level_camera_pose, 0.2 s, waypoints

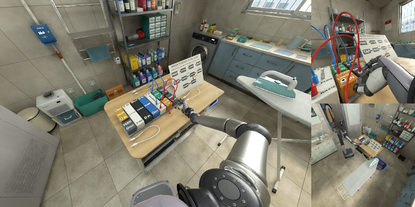R 154 597 535, -73 48 48, 40 -27 88, 13, tips 14 21 90, 14 58 91, 6 37 62, -8 34 55. Base. Head -18 48. Camera 1464, 0 74 67, 100 0 0
R539649384427548548540473588013t500500500i500500500m500500500r500500500 B500500500 E500500

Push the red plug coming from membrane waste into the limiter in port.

R538649383427549548541475588014t501499500 E499500
